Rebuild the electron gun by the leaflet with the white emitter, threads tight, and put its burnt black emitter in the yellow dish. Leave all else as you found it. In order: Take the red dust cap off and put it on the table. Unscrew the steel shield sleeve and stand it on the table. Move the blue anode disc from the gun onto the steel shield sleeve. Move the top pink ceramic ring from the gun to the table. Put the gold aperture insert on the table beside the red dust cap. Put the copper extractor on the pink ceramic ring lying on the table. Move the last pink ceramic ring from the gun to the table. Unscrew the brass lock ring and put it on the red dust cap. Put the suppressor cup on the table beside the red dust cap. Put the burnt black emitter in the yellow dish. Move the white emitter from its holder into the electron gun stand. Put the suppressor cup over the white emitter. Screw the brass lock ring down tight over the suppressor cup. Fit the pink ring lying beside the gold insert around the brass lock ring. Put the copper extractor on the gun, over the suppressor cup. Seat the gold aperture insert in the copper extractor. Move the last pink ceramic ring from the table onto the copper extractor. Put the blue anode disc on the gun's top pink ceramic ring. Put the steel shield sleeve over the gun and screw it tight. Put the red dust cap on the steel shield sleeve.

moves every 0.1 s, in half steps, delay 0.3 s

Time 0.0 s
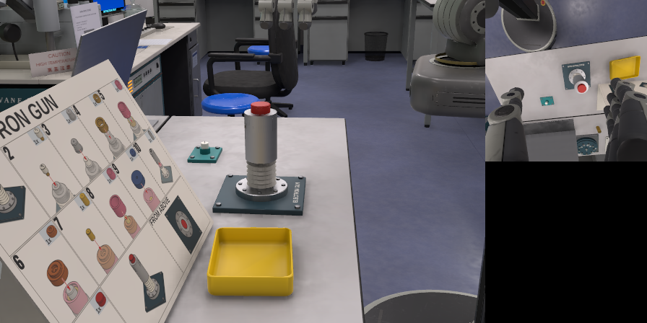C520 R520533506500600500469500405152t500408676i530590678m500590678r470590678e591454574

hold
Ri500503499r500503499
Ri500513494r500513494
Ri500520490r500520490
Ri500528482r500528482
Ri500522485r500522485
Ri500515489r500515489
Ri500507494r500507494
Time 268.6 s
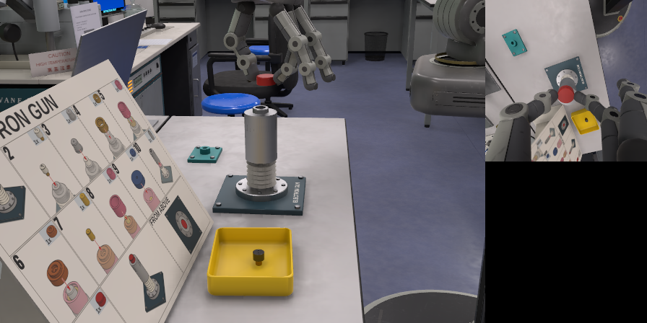C520 R505557501500600500587500450028t500473676i530600675m500524678r470594676e573462570

R500528498
R502512502
hold
hold
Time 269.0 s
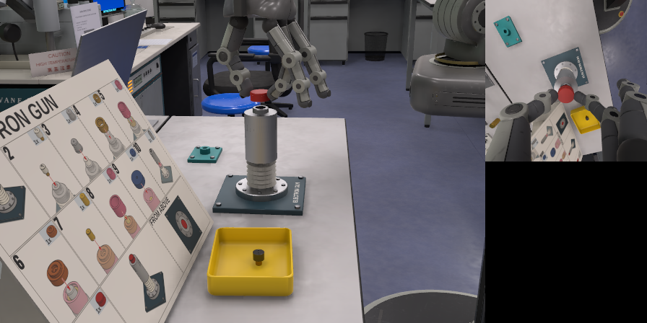C520 R503563494500600501587500450028t500473676i530600675m500524678r470594676e566467565

hold
R500502500
R500506500
R500510500
R500512500
R500512500
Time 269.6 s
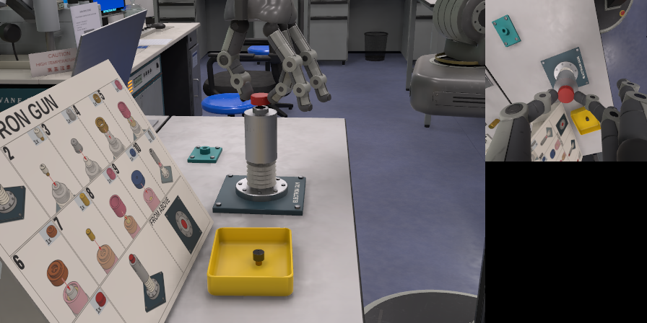C520 R503564495500600500587500450028t500473676i530600675m500524678r470594676e566467565

R500512500
hold
hold
hold
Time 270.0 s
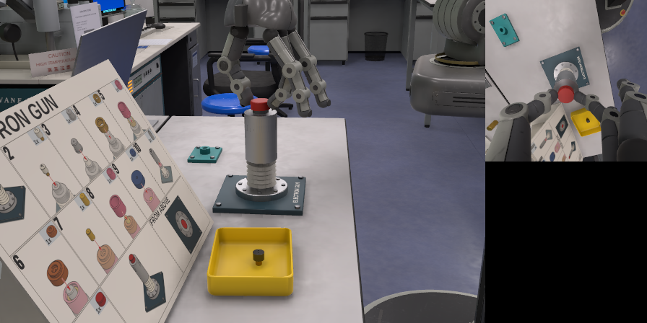C520 R503567494500600500587500450028t500473676i530600675m500524678r470594676e565468565

Rt500512496i500502498m500483494r500505498
Rt500520493i500503498m500471488r500506498
R500504500t500524490i500501499m500465484r500503499
R500508500i500497501r500499501
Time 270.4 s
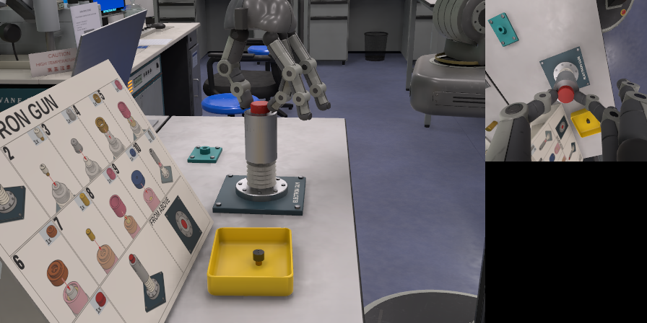C520 R503568494500600500587500450028t500473676i530600675m500524678r470594676e565468565

R500510500t500523491i500496502r500497502
R502512500i500495502m500465484r500497501
R502516500r500497501
R500518500
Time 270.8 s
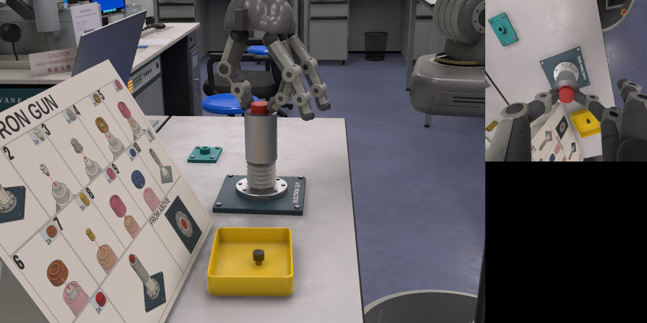C520 R503568494500600500587500450026t500475675i530599674m500524677r470598675e565468565

R500518500
hold
hold
R500510500t500518494i500499501m500472489
R500502500t500515495m500476492
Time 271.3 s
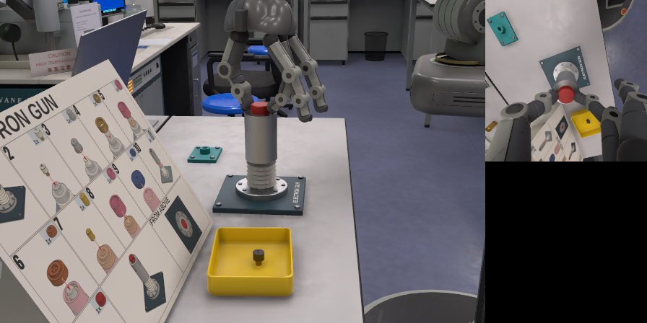C520 R503568494500600500587500450026t500474675i530595676m500523677r470595676e565468565

R500496500t500513496m500479493
R500494500t500511497i500499500m500482494
R500494500t500510497m500483494
Rt500509497m500484495
Rm500485495
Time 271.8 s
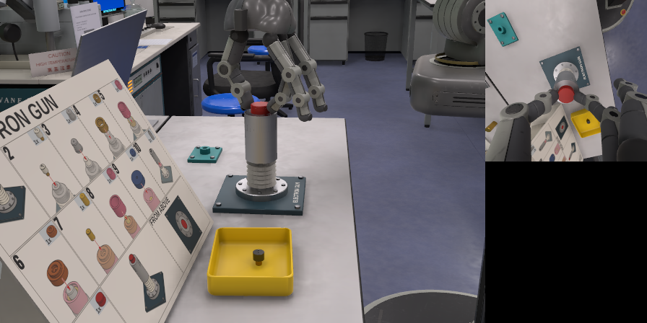C520 R503568494500600500587500450027t500474675i530595677m500524678r470595676e565468565

Rt500509497m500486495
Rt500506498m500489497
Rt500502499m500496499
Rt500499500m500501500
Rt500498500m500502500
R502496500t500497500m500503500
R502488502t500495500m500504500
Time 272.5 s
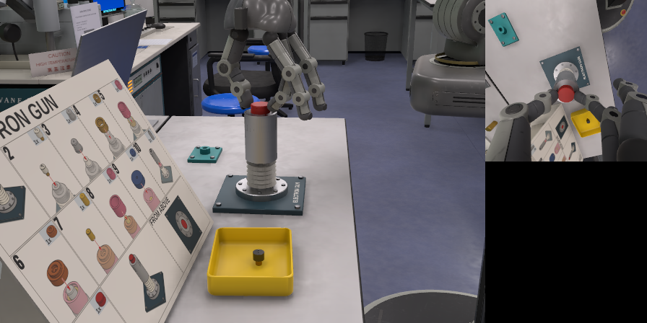C520 R503567494500600500587500450029t500473676i530594676m500525678r470595676e565468565

R504476503t500488500i500514493m500512500r500514493
R507454505t500482500i500517491m500518500r500520489
R511436508i500517490r500522486
R518428513i500516489r500515489
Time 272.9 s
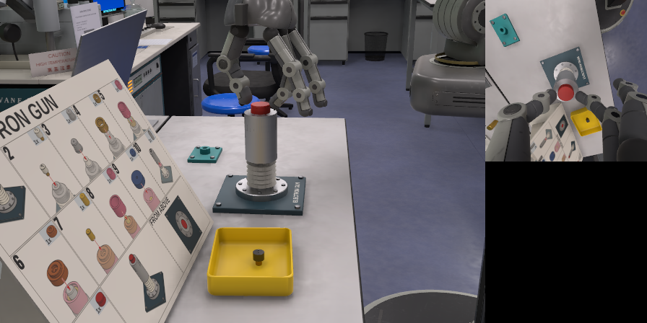C520 R503565495500600500587500450036t500469676i530594676m500529678r470595676e566468565

R524428516i500514490r500511491
R531432520i500510492r500507494
R533440520i500506495
R527456517
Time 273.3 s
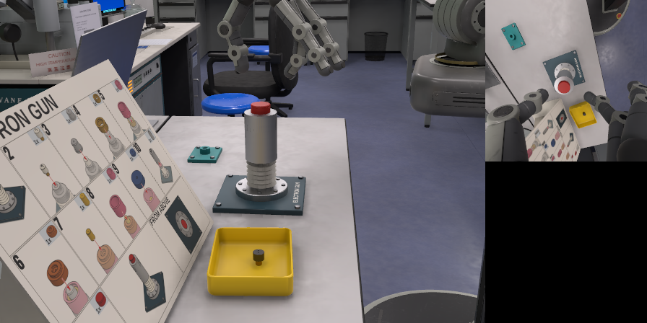C520 R506551497500600500587500450068t500454676i530616664m500545678r470619662e571464568

R520472514r500501499
R511488508
hold
Rr500501500
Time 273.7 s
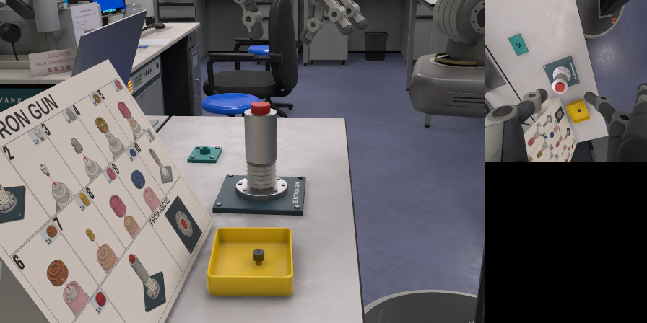C520 R512539501500600500587500450069t500453676i530624657m500545678r470624657e580458571

hold
hold
hold
hold
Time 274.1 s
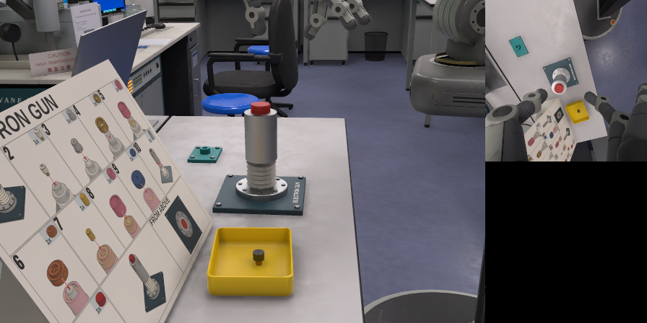C520 R513539501500600500587500450069t500453676i530625657m500545678r470625656e582458572

hold
hold
hold
hold
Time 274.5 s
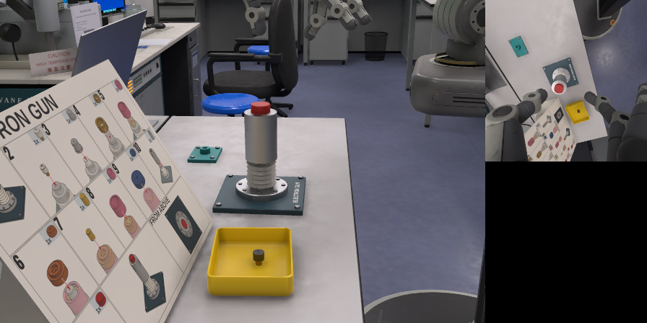C520 R513539501500600500587500450069t500453676i530625657m500545678r470625657e582458572

hold
hold
hold
hold
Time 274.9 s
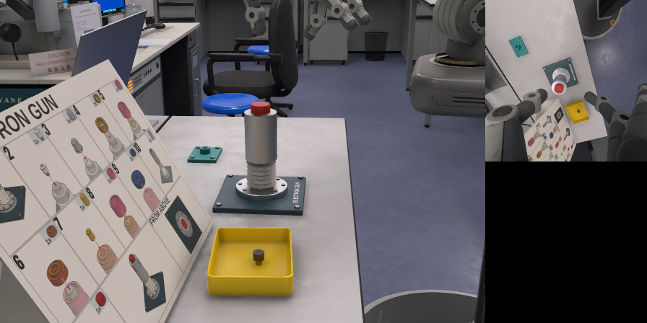C520 R513539501500600500587500450069t500453676i530625657m500545678r470625657e582458572

done
